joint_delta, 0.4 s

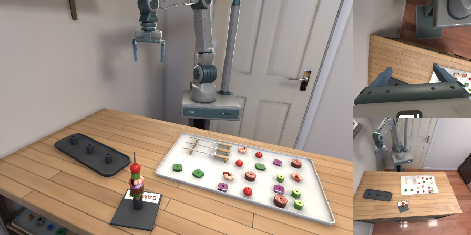R joints -30 -9 -71 106 -10 76 -40, 305 -281 316, -1 -2 -100, -2 100 -2, 110. Torso joints 546. Camera 1259 -88 471, -90 -5 -42, -7 100 3

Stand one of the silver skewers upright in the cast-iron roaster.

R557546605475487507493500
